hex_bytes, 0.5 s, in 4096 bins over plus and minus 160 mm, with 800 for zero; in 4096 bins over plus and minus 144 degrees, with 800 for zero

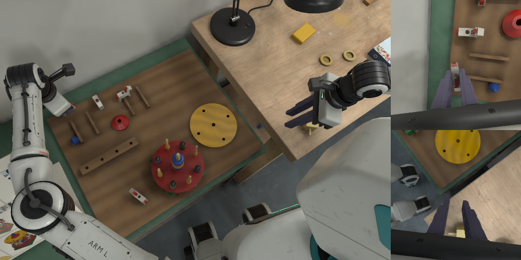R 328 718 307, -25 97 5, 21 0 98, 28. L -354 805 361, -6 98 17, 73 16 -67, 15. Base. Camera 871, 6 94 35, 100 -7 0

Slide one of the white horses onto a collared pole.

800800800800800800C73A6DCF348C7CF80A846EE2800800800
